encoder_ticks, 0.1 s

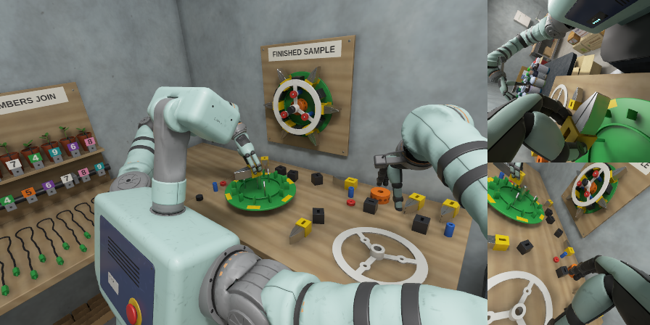R joints 13 112 32 112 141 -79 24, 469 -303 1038, 0 0 -100, 82 57 0, 81, tips 13 -10 103, 18 89 104, 3 90 105. L joints 116 77 -72 114 153 -72 -37, 463 94 1003, 25 -10 -96, 38 93 0, 28, tips 13 -19 104, 19 -59 105, 5 -60 105. Torso joints 117. Base. Camera -80 -425 1363, 63 66 -41, 68 -73 -11
2194,3321,2411,3324,3658,1149,2323,81,13,-10,103,18,89,104,3,90,105,3367,2926,1229,3344,3788,1223,1632,28,13,-19,104,19,-59,105,5,-60,105,117,0,0,2048

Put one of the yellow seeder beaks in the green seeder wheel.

2193,3322,2410,3324,3656,1151,2322,81,13,-10,103,18,89,104,3,90,105,3320,3023,1258,3386,3884,1153,1536,13,16,-50,92,18,-43,100,4,-45,99,118,0,0,2048
